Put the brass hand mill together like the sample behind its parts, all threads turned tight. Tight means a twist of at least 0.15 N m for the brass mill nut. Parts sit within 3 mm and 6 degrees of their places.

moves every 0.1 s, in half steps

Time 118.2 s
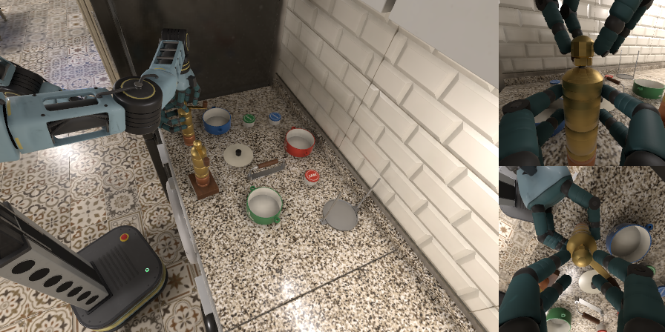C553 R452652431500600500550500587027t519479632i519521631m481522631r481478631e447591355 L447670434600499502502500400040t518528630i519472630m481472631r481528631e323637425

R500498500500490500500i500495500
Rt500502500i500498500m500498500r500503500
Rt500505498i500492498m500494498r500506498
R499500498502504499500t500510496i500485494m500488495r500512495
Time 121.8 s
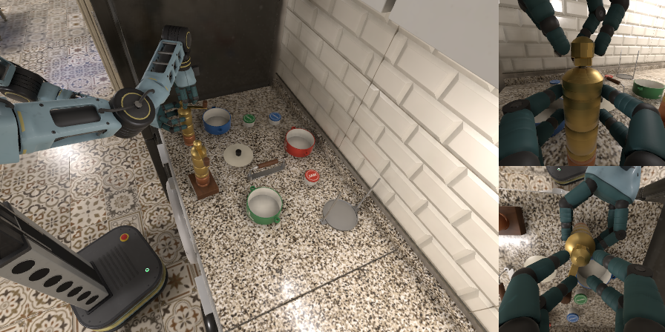C553 R452652436500600500452500588030t518476631i519522631m481515629r481485629e437603361 L447670434600499502502500400040t518528630i519472630m481472631r481528631e323637426

Rt500500499m500508502r500492502
R500500500500496500500t500500501i500501500m500506501r500494501
R499500503500476500500t500500501i500501500r500496501
R496498506500450500500
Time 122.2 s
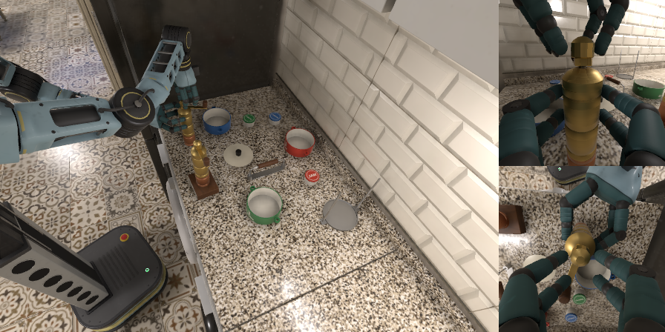C553 R452652436500600500448500586033t518475632i519524631m481523631r481477631e437602361 L447670434600499502502500400040t518528630i519472630m481472631r481528631e323637425

R490498508502412499500
R484500510500384500500t500500499r500499500
R481500507500366500500
R479500506500360500500
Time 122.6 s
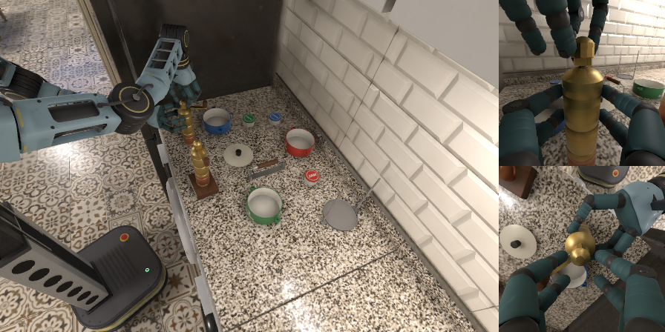C553 R450652438500600500408500539033t518475631i519524631m481524631r481476631e437600362 L447670434600499502502500400040t518528630i519472630m481472631r481528631e323637425

R477500500500358500500
R477498496500356500500
R480498490500358500500
R483500487500358500500
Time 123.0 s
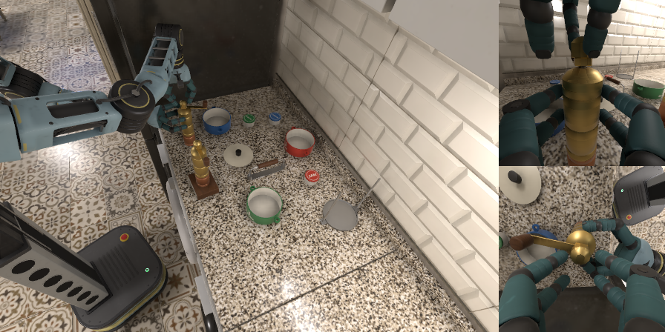C553 R446652438500600500411500454033t518475631i519524631m481524631r481476631e439599361 L447670434600499502502500400040t518528630i519472630m481472631r481528631e323637425

R485500482500358500500e514502484
R488500479500358500500e515502482
R492500477500358500500e517500481
R496500476500358500500e520494480
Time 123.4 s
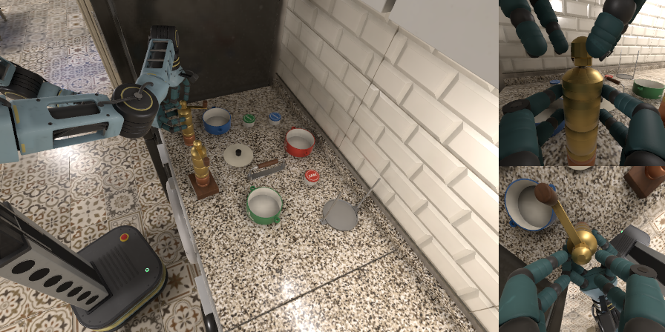C553 R444652435500600500478500402033t518475631i519524631m481524631r481476631e442599358 L447670434600499502502500400040t518528630i519472630m481472631r481528631e323637425

R502500476500358500500e521492482
R506498476498358501500e519490482
R511500479498358501500
R515500482500358500500
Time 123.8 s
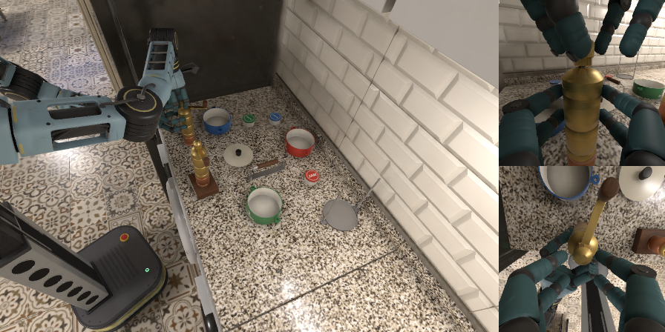C553 R444652431500600499561499420033t518475631i519524631m481524631r481476631e445597355 L447670434600499502502500400040t518528630i519472630m481472631r481528631e323637426

R519500487500358500500
R520498491500358500500
R521500494500358500500
R523498498500358500500
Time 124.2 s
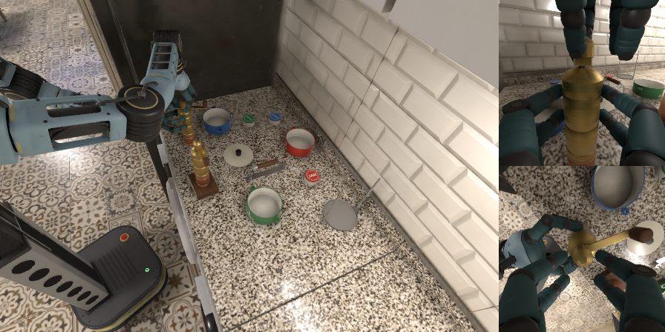C553 R448652429501600500600499495033t518475631i519524631m481524631r481476631e448594353 L447670434600499502502500400040t518528630i519472630m481472631r481528631e323637426

R521500505500358500500
R520498508500362500500r500501500
R514500510500382500500t500503500i500494499m500495499r500506499
R510500509500408500500t500502500i500499500m500499500r500501500
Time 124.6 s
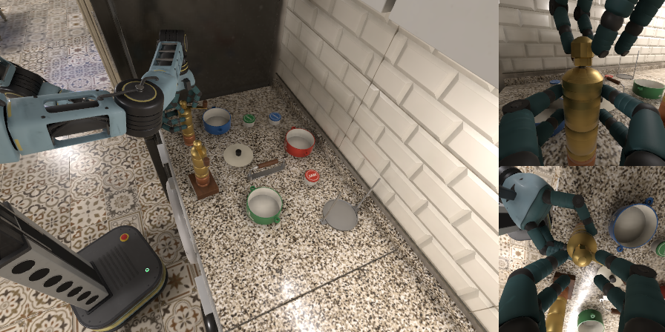C553 R451652430500600500571500570032t518476631i519524631m481523631r481477631e448592354 L447670434600499502502500400040t518528630i519472630m481472631r481528631e323637426

R506500504500446500500t500504499i500493498m500494499r500507498
R503500501500474500500t500500501i500501500m500501500r500498500
Rm500502501
Rt500499501i500503501m500503501
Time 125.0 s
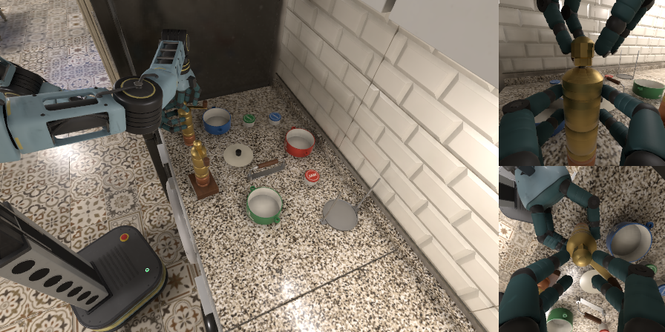C553 R452652431500600500552500586028t518477631i519521630m481521630r481479630e448591355 L447670434600499502502500400040t518528630i519472630m481472631r481528631e323637426

hold
R500498500500502500500t500502499i500500501m500499500r500500501
R499498498500504500500t500505499i500494499m500494499r500505499
R499498498500506500500t500501500i500499500m500499500r500499500
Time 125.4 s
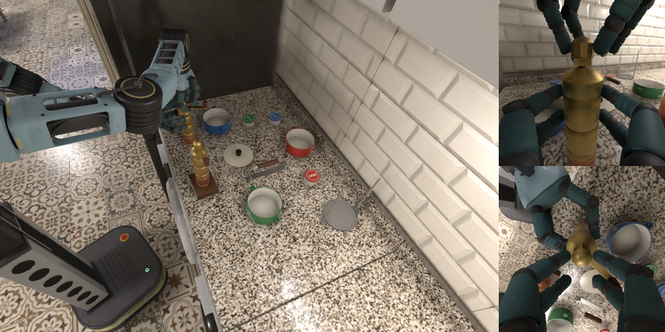C553 R452652431500600500553500585025t518480631i519520631m481520631r481479631e448591355 L447670434600499502502500400040t518528630i519472630m481472631r481528631e323637426

Rr500501500
R497500499t500504500i500496500m500496500r500504500
Rm500496500r500504500
Rr500504500
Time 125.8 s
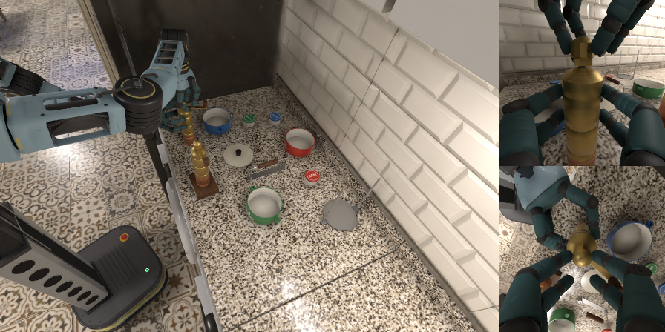C553 R452652431500600500554500584022t518482631i519519631m481518631r481482631e448591355 L447670434600499502502500400040t518528630i519472630m481472631r481528631e323637426

Rt500504498i500493497m500494498r500506498
Rt500513494i500479491m500482492r500518492
Rt500520491i500469484m500473486r500527486
R499498498500504500500t500518492i500472486m500479489r500521489
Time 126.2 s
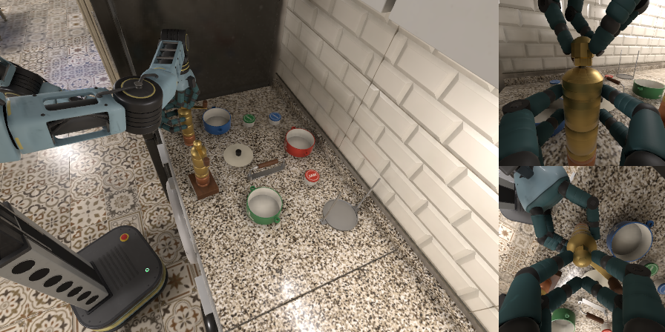C553 R452652431500600500554500584018t518483630i519518630m481505626r481494626e448591355 L447670434600499502502500400040t518528630i519472630m481472631r481528631e323637426

R498498494500524500500t500517493i500474488m500488494r500512494
R495498491500552500500t500515494i500476489m500490495r500510495
R490498489500588500500t500512496i500480492m500494498r500506498e501514491
R484498486500618500500t500510497i500484494m500498499r500503499
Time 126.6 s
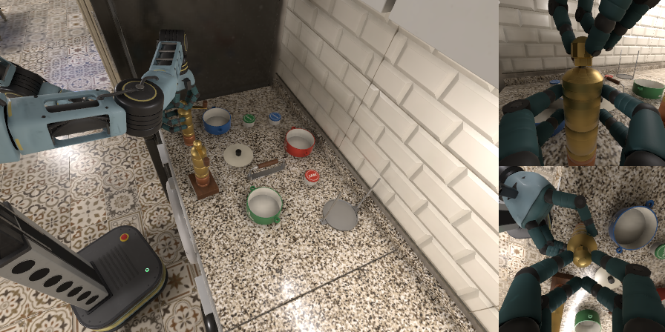C553 R451652430501600500580500560019t518483630i519518631m481506626r481494626e448592354 L447670434600499501501500400040t518528630i519472630m481472631r481528631e323637426

R479498489500636500500t500511497i500482494m500496499r500504499
R478500493500642500500t500511496i500481492m500495498r500505498
R476500498500642500500
R477500502500642500500t500509497i500483494m500497499r500503499
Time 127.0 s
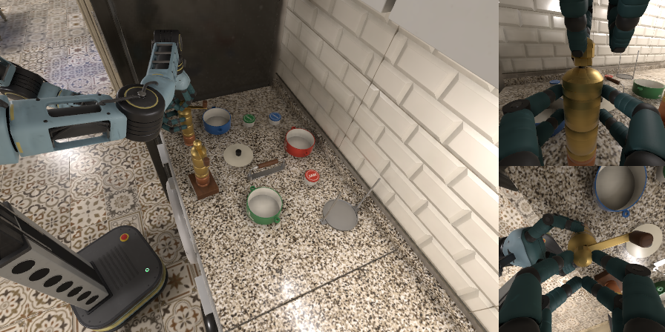C553 R447652429501600500598499478019t518484630i519519631m481506627r481493627e448595353 L447670433600499501501500400040t518528630i519472630m481472631r481528631e323637426

R477500506501642502500t500508498i500485495m500499500r500501500
R481500511501642502500t500507498i500486495
R484500514500642500500t500507498i500487495m500501500r500499500e479518518
R487500517500642500500t500506498i500488496m500502500r500498500
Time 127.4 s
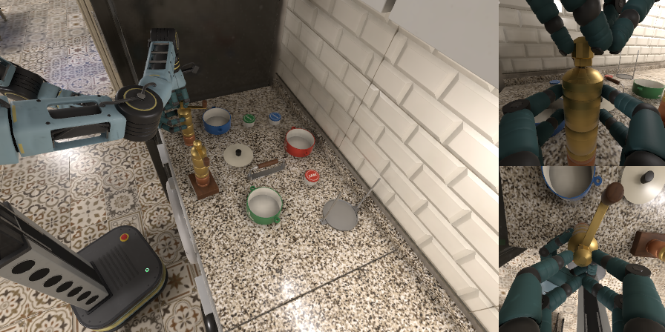C553 R444652431500600500546500411020t519483631i519519631m481507628r481492627e446597355 L447670433600499501501500400040t518528630i519472630m481472631r481528631e323637426

R490500520500644500500t500505499i500490497m500503501r500497501
R495500521500644500500
R499500522501642502500t500506498i500489497m500501501r500499501
R505500519501642502500
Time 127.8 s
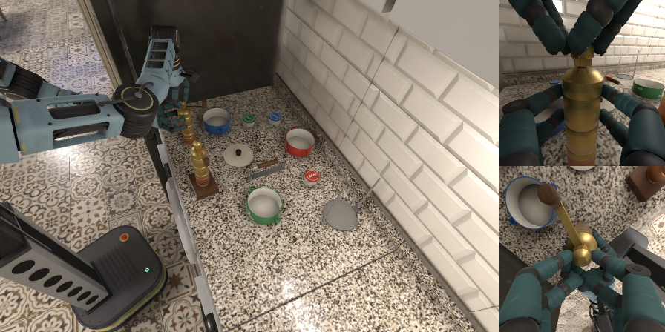C553 R444652435499600500461500408020t519482631i519518631m481509628r481490628e442599358 L447670434600499502502500400040t518528630i519472630m481472631r481528631e323637426

R509500518500642500500i500490497
R512500517500644500500
R515500512500642500500t500506498i500491497m500501500r500499500
R518500508500642500500
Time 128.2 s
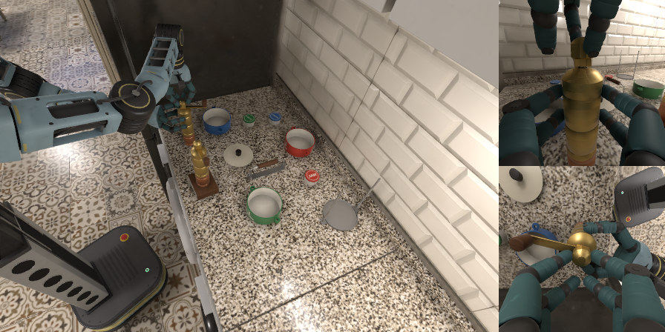C553 R447652438499600500404499471020t519482631i519518631m481509629r481490628e439599361 L447670434600499502502500400040t518528630i519472630m481472631r481528631e323637426

R520500503500642500500e484508510
R521500499500644500500t500507498i500490497m500499500r500501500
R519500493502644499500t500508497i500489496m500498499r500502499
R516500490502638499500t500509497m500497499r500503499
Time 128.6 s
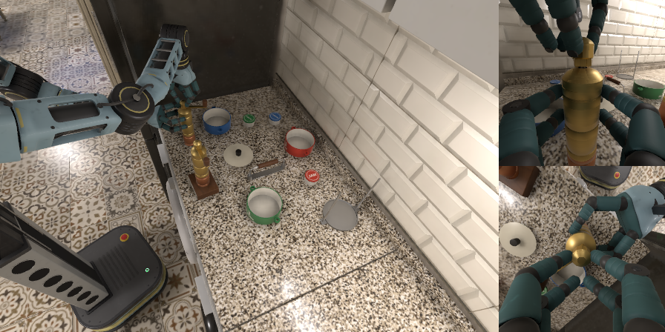C553 R451652437500600500416500554020t519482631i519517631m481509628r481490628e437600362 L447670434600499502502499400040t518528630i519472631m481472631r481528631e323637426

R512500487500618500500t500508497
R509500488500592500500t500506498i500492497m500499499r500501499
R504500494500554500500t500502499i500497499m500501500r500499500
R501500497500526500500t500499500i500501500m500503501r500497501
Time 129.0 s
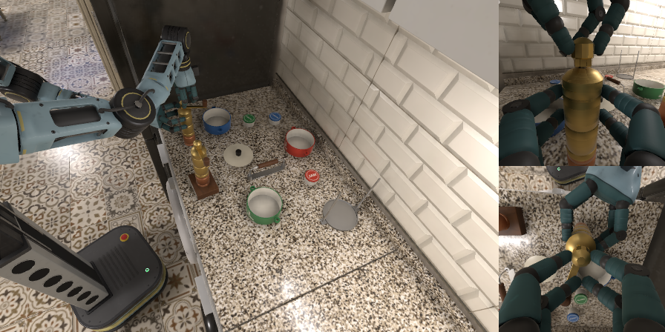C553 R452652436500600500454500589021t519481631i519518631m481508628r481491627e438603360 L447670434600499502502500400040t518528630i519472630m481472631r481528631e323637426

Rt500497500i500503500m500505501r500495501
Rt500495500i500506500m500506501r500494501
Rt500495500i500506500m500510502r500490502
Rt500497500i500504500m500510502r500491502
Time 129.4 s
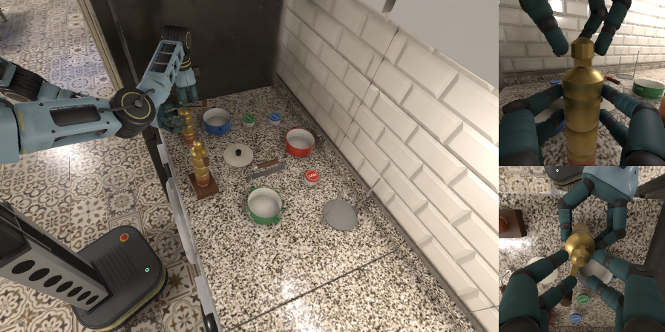C553 R452652436500600500455500589031t519476631i519523631m481515629r481484629e437602361 L447670434600499502502500400040t518528630i519472630m481472631r481528631e323637425

Rt499500500m500509502r500492502
R499500498500496500500t500501500i500501500m500507501r500494501
R498500501500476500500t500501500
R495500504500452500500t500499500r500497501
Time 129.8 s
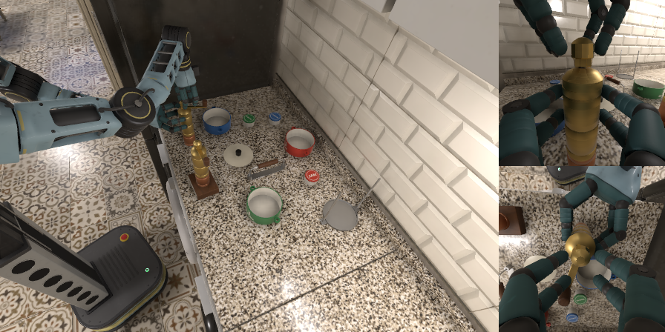C553 R452652436500600500448500586032t519476631i519524631m481523631r481477630e437602361 L447670434600499502502500400040t518528630i519472630m481472631r481528631e323637425

R491500510500418500500t500499500
R487500511502390499500
R483498511500374500500
R481498507500368500500
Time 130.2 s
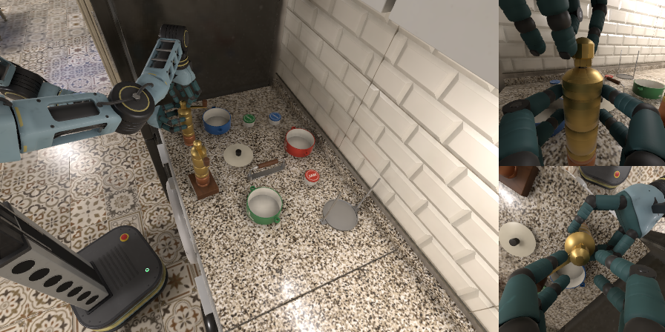C553 R450652438500600500407500536033t518475631i519524631m481524631r481476631e438600362 L447670434600499502502500400040t518528630i519472630m481472631r481528631e323637425

R479498501500368500500
R478500497500368500500e503498497
R478500493500368500500e504502494
R481500490500368500500
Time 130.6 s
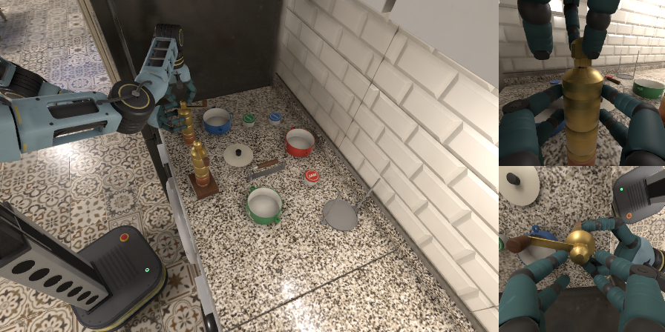C553 R446652438500600500410500457033t518475631i519524631m481524631r481476631e438599362 L447670434600499502502500400040t518528630i519472630m481472631r481528631e323637425

R484500485500368500500
R486500484500368500500
R489500481500366500500
R493500479500366500500
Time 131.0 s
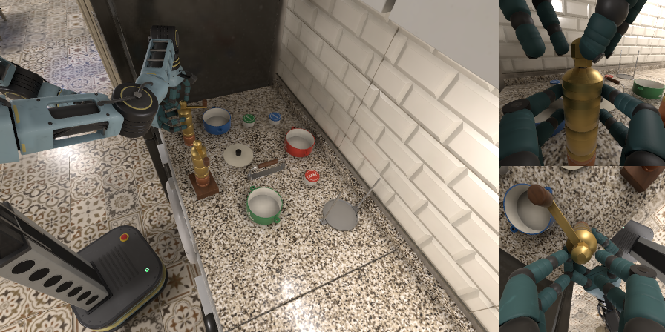C553 R443652435500600500469500405033t518475631i519524631m481524631r481476631e441599359 L447670434600499502502500400040t518528630i519472630m481472631r481528631e323637425

R498498477500368500500
R501498478500368500500
R507500478498368501500
R510500480498372501500t500501500i500499500r500502500e513496483
